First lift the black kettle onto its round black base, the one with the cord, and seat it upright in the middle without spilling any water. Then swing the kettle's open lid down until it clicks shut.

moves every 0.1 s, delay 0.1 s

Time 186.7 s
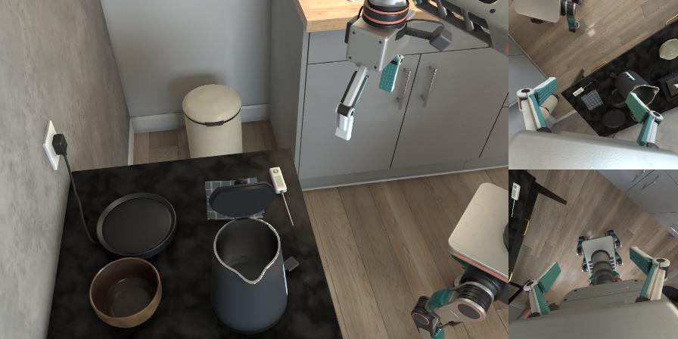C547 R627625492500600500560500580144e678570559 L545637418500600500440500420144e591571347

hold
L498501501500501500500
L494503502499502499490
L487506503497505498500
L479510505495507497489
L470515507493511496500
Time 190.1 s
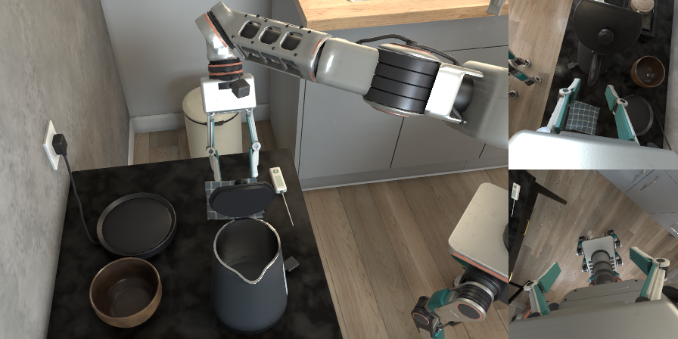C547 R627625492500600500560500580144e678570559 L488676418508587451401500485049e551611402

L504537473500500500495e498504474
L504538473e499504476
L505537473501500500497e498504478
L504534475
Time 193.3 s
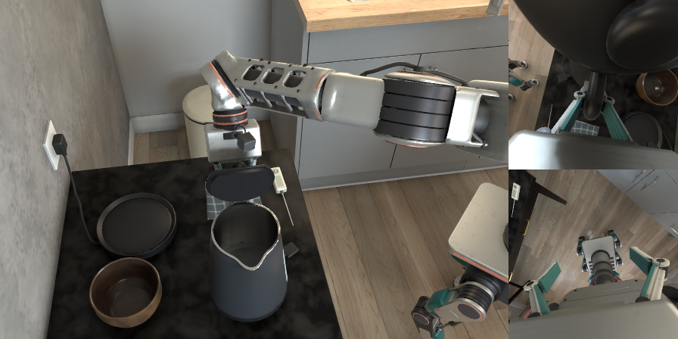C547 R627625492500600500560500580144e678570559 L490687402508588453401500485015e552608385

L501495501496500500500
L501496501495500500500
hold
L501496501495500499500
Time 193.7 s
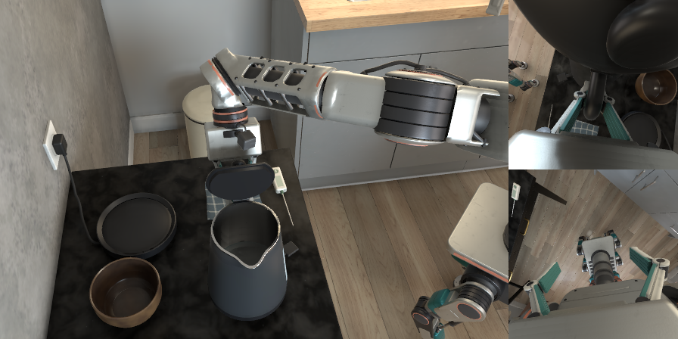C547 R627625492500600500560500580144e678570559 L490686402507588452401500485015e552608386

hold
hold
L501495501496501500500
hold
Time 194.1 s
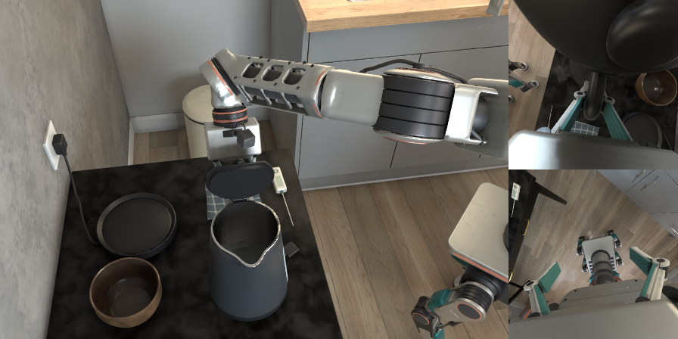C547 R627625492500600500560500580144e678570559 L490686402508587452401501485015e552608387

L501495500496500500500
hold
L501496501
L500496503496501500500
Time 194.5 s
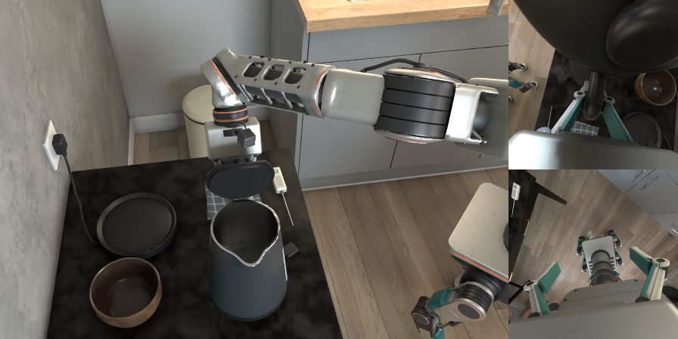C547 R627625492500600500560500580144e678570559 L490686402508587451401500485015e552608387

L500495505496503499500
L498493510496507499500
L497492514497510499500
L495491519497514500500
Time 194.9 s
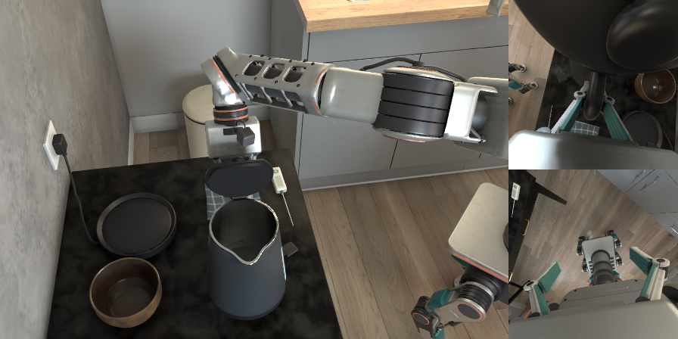C547 R627625492500600500560500580144e678570559 L490686404506587450401500489015e552608388

L494490523497517500500
L492489526496520499500
L491489528496522499500
L490490528497523499500
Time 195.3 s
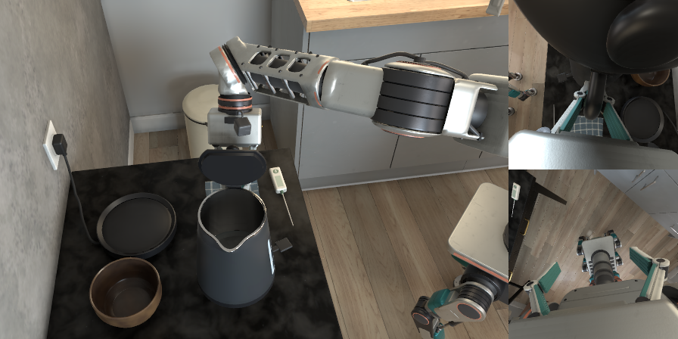C547 R627625492500600500560500580144e678570559 L487684411496587450400500509015e552607390

L489490526497524500500
L488491524497524500500
L487492522497524500500
L486494520497524500500
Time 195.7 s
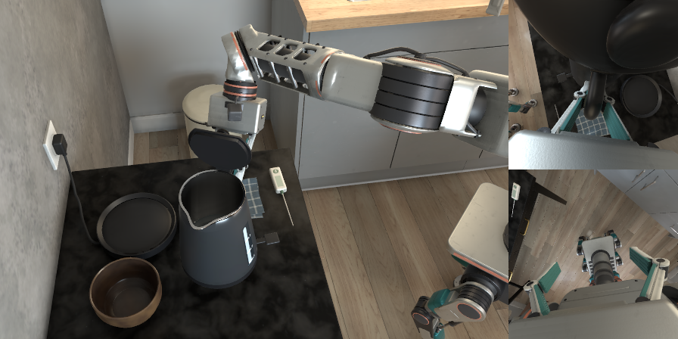C547 R627625492500600500560500580144e678570559 L483683419483587453406501535015e552607391

L485495518497524500500
L483495516497524501500
L482495514497524501500
L481495513497524501500
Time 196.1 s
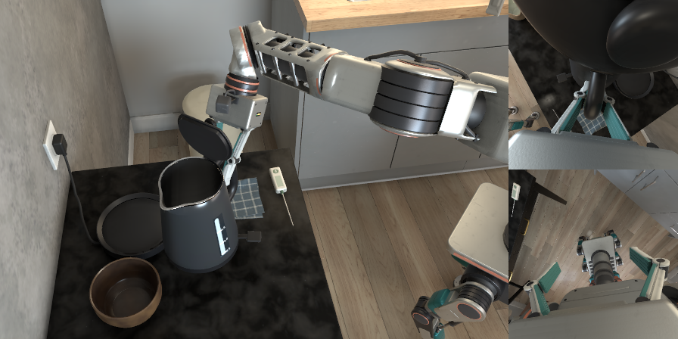C547 R627625492500600500560500580144e678570559 L478683424472587460419501559015e552608389

L479495510497524501500e502500491
Re500500500 L477494508497524501500e502497491
L476495507497524502500e503494491
L474494506498524502500e503496492
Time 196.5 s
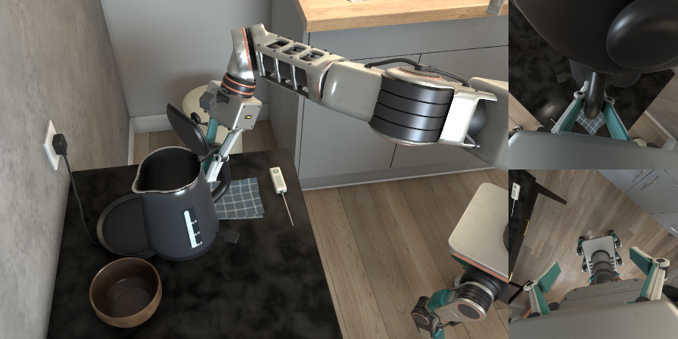C547 R627625493500600500560500580144e678571559 L471683427463587469438502579015e552609387

L473496504498524502500e502499493
Re500500500 L471500502498523502500e500501493
Re501497500 L468502502498523502500e500501496
Re501494500 L469502501498522503500e500501498
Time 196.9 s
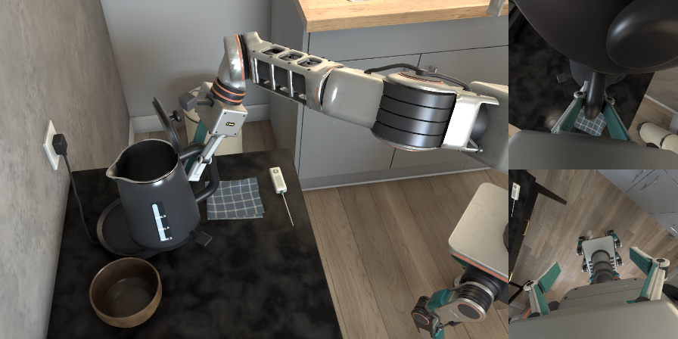C547 R626625493500600500560500580144e678571559 L462684429457588480462502592015e552610385

Re500497501 L471503499498521503500e499505499
Re500499501 L473505499498518503500e499505500
Re499500500 L476505500499515503500e499504501
Re499500500 L482502499499510503500e500502500
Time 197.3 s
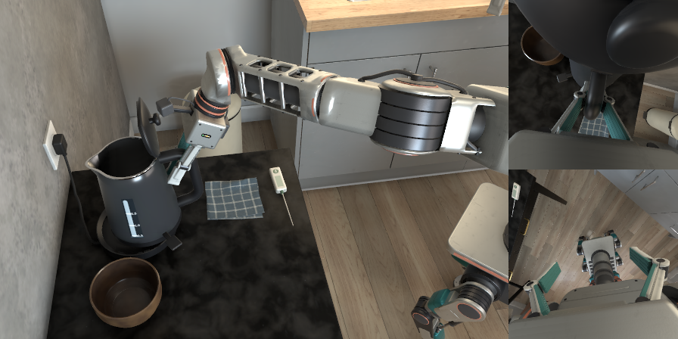C547 R626625492500600500560500580144e678570559 L453687428454588491485503599015e551613386

Re500499500 L488497499499506504500e500500499
L493495500499503504500e502498498
L495495501e502496496
Re499500501 L498495500500501504500e501496494
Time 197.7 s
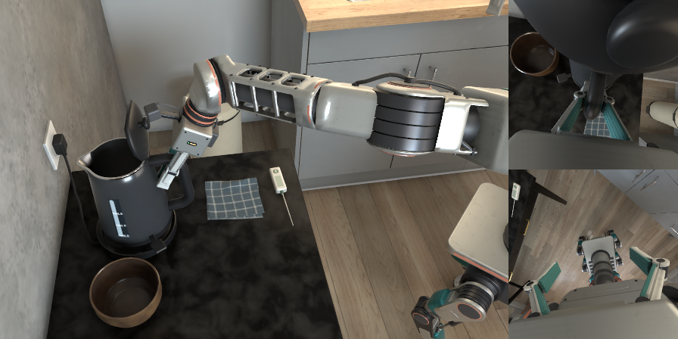C547 R627625492500600500560500580144e678571559 L450689428453588494493503600015e551614388

L499494500501500505500e502495492
L499491500502500506500e503495494
Re499498502 Le502496495
hold
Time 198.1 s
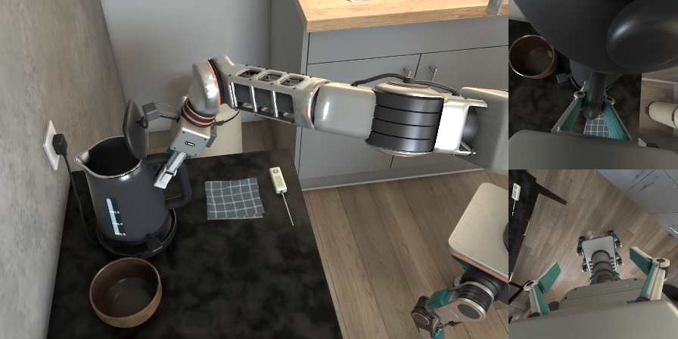C547 R627624492500600500560500580144e678569559 L449687428451587495493501600015e551614386

hold
hold
L501493500
L502497500500500505500e501498499
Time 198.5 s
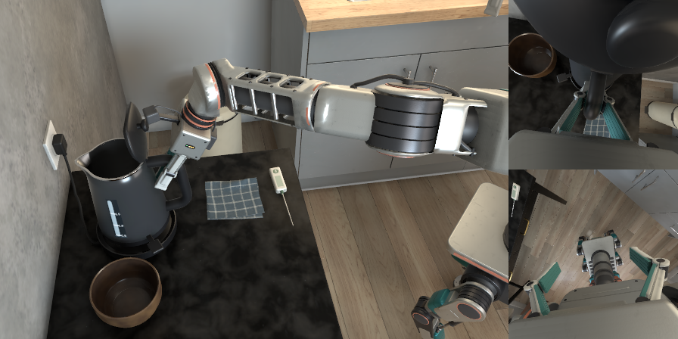C547 R626625492500600500560500580144e678570559 L449689428452587496493501600015e551614386

L501505500e500499500
L501509500e500499503
L501509499500500504500e500499504
L501507499e500498505
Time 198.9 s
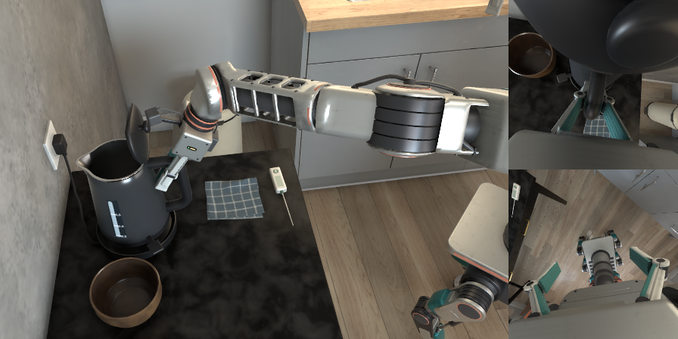C547 R626625492500600500560500580144e678570559 L449692428451587496493501600015e551614387

L500505500e500498505
L501503500e500498504
L501500500e500498503
L501498500500500503500e500499502
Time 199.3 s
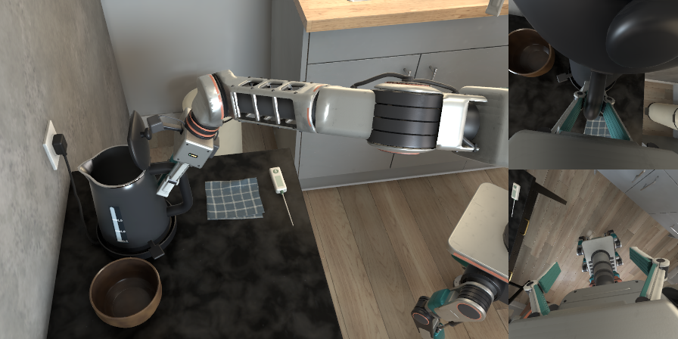C547 R627625492500600500560500580144e678570559 L449695428450587496493501600015e551614388

L501498500e500499502
Le500500500
hold
hold
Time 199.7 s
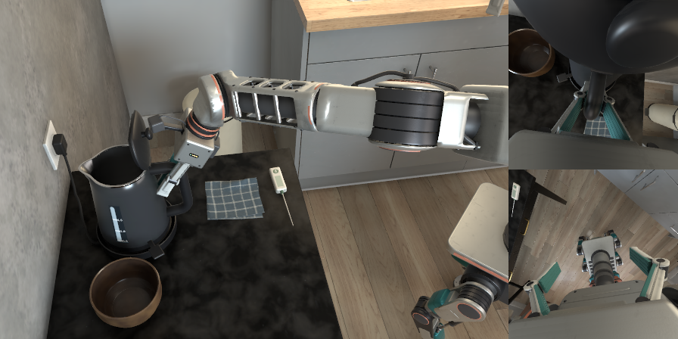C547 R627625492500600500560500580144e678570559 L449695428450586496493501600015e551614388

hold
hold
L499501501501500499524e500493511
hold
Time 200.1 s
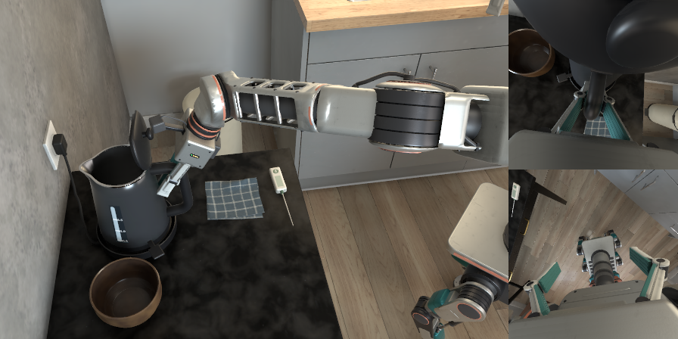C547 R627625492500600500560500580144e678570559 L449695428449586496493500600015e551613388

L500500501
L500499499500500500521
hold
L500499500
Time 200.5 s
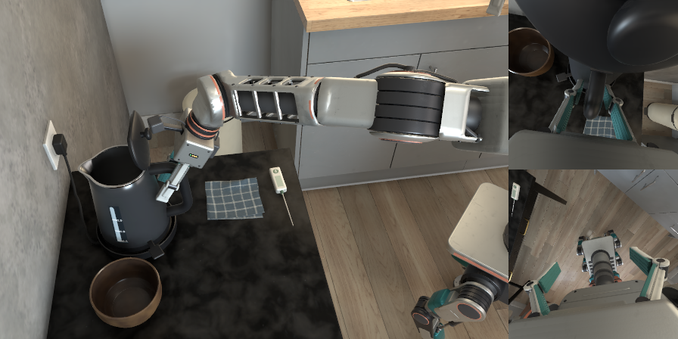C547 R627625492500600500560500580144e678570559 L449695428450587497493500600046e551612390

L501495500500500502500
L503489501500500503500
L507477500500499506500
L510465501499499508500
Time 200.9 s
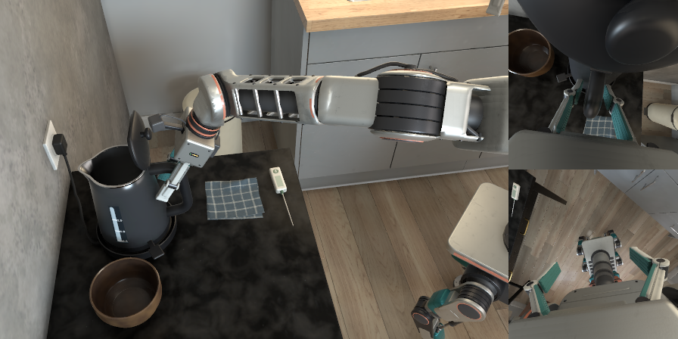C547 R627625492500600500560500580144e678570559 L450693428449586496493500600046e552609388

L512456502499499511500
L511450502499499514500
L508447501499500517500
L504445500498500520500
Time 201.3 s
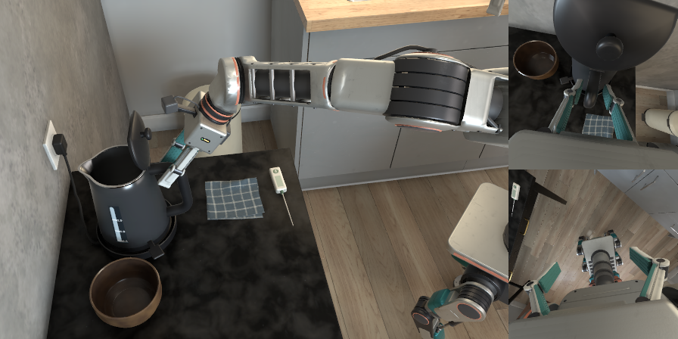C547 R627625492500600500560500580144e678570559 L453679429438579495492500600046e556597383

L500446500498500521500e513476483
L496448500498500521500e510485483
L488455499499500518500e505494488
L480464499499500514500e501499497
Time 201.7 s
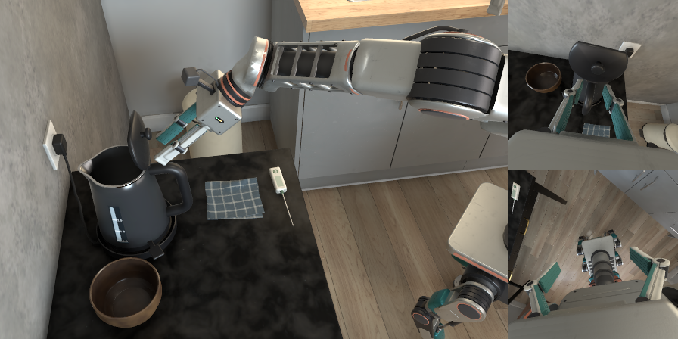C547 R627625492500600500560500580144e678570559 L453663429423563494492500600046e560590378

L472477498499500509500
L467488498
L463499497
L462506497
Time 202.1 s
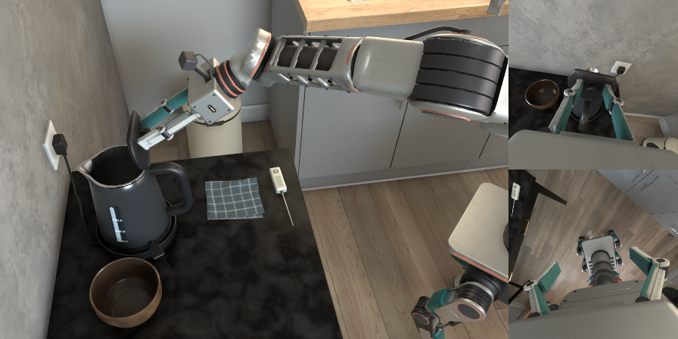C547 R627625492500600500560500580144e678570559 L445656428417555493492500600046e558592381

L463512497500500501500
L466517497
L469523497
L472526498
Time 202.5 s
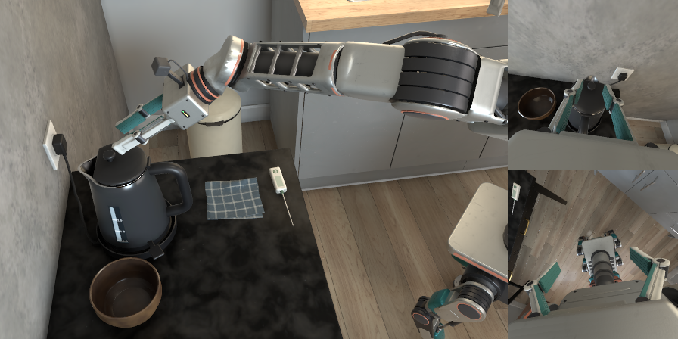C547 R627625492500600500560500580144e678570559 L433659427417555493492500600046e555600388

L477527498
L482526499
L488523499
L493520500
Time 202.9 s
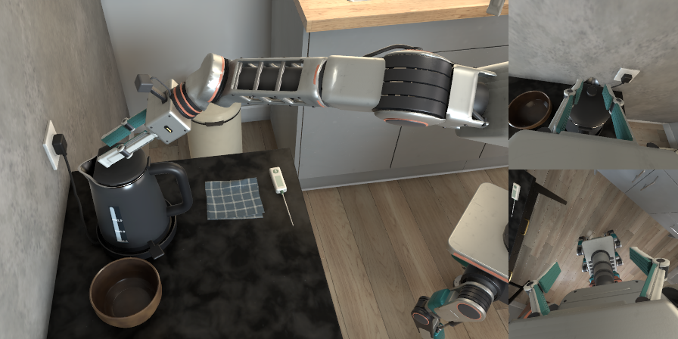C547 R627625492500600500560500580144e678570559 L426668426417555493492500600046e552608394

L496516500
L498515500
L498517500
L498517500
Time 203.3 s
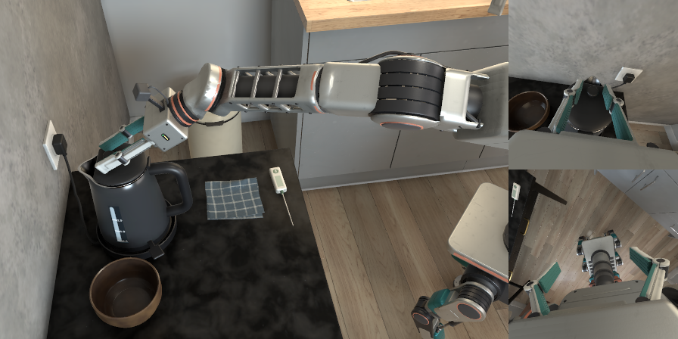C547 R628624492500600500560500580144e678570559 L425671426416554493492501600046e551610395

L499515500e500503504
hold
L499515500501500498500
hold
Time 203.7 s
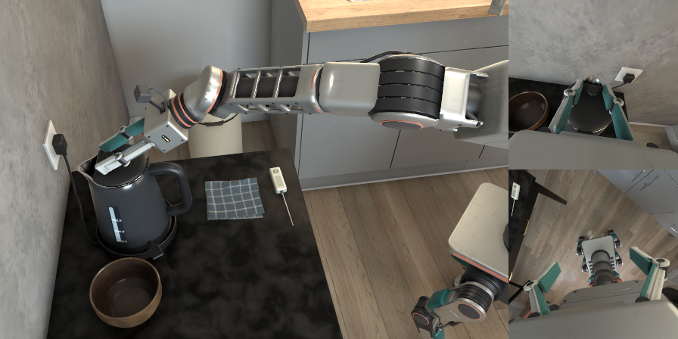C547 R628625492500600500560500580144e678570559 L425671426415553493492501600046e551610396

hold
hold
L500511500
L501506500
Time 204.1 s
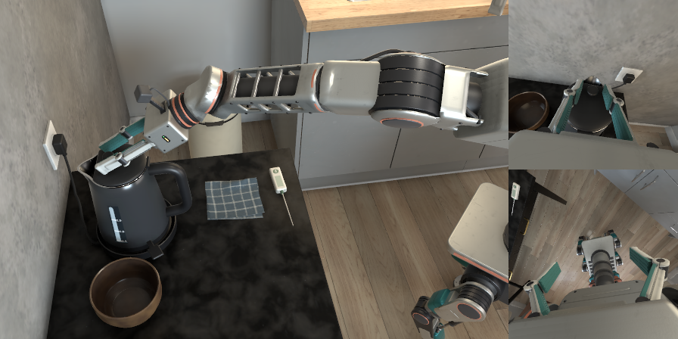C547 R628625492500600500560500580144e678570559 L425671426415552493492501600046e552610396

L502496500
L505485500501500498506
L512472500
L520461499501500499517
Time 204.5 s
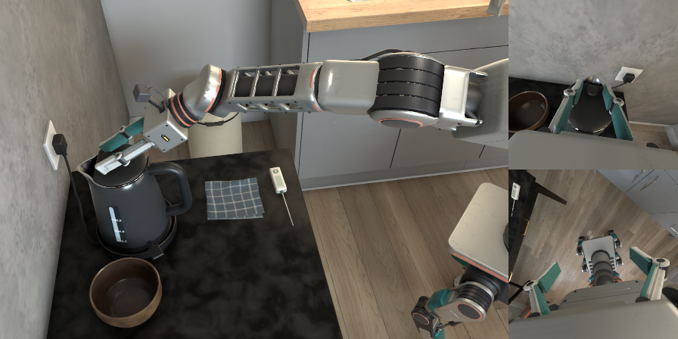C547 R627625492500600500560500580144e678570559 L425669427416554493492500600052e552606394

L530459498
L538463499500500499519
L546467498
L551469498500500500516e521466459
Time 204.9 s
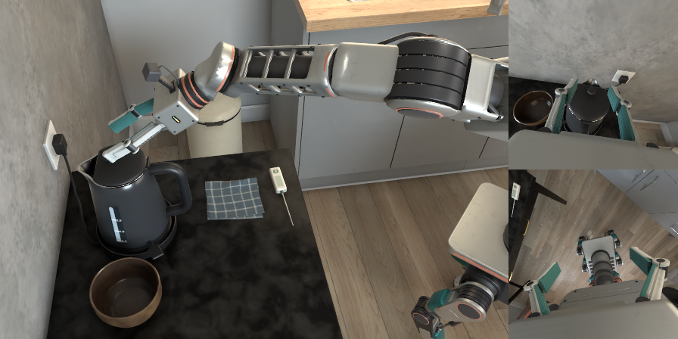C547 R627625492500600500560500580144e678570559 L434657426416554493492500600084e557594385

L551472497e520473460
L546476498500500500505e518479466
L535482499e515484476
L525487499e511488485
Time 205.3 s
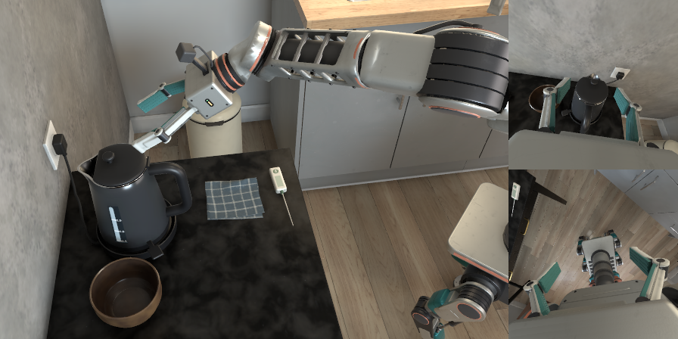C547 R627625492500600500560500580144e678570559 L450648426416554494492499600100e563586374

Le506494492
L507497499
hold
hold
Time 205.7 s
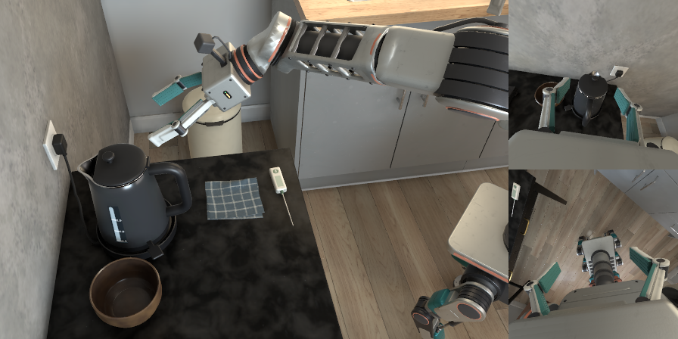C547 R627625492500600500560500580144e678570559 L455645425416554493492500600100e565584371

hold
hold
hold
hold
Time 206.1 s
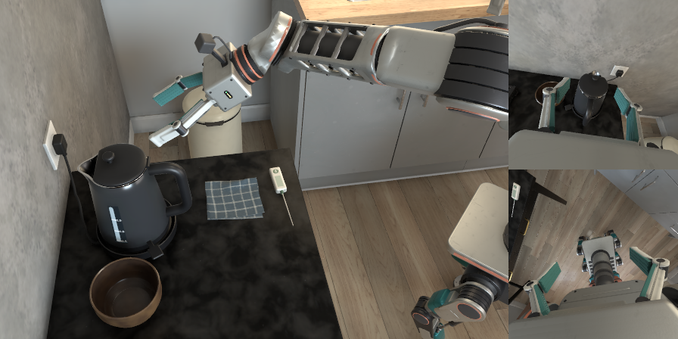C547 R627625492500600500560500580144e678570559 L455645425416554493492500600100e565584371

hold
hold
hold
hold
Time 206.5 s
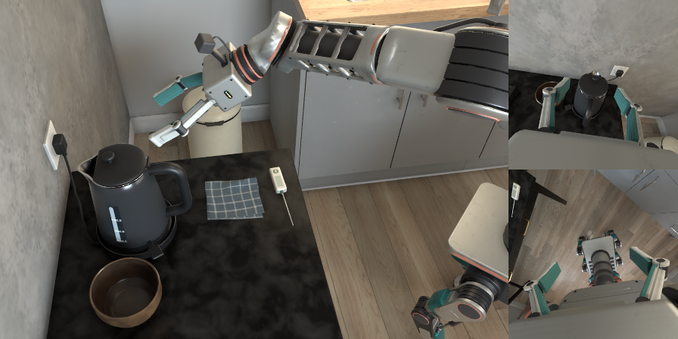C547 R627625492500600500560500580144e678570559 L455645425416554493492500600100e565584371

hold
hold
hold
hold
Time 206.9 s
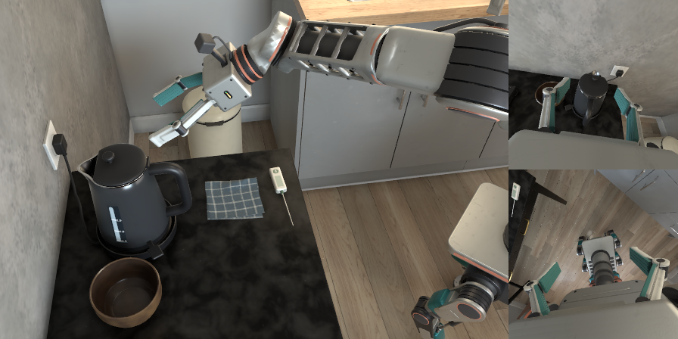C547 R627625492500600500560500580144e678570559 L455645425416554493492500600100e565584371

hold
hold
hold
hold
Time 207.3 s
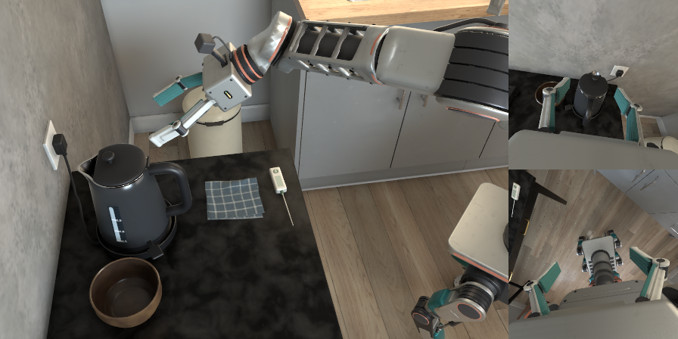C547 R627625492500600500560500580144e678570559 L455645425416554493492500600100e565584371

done
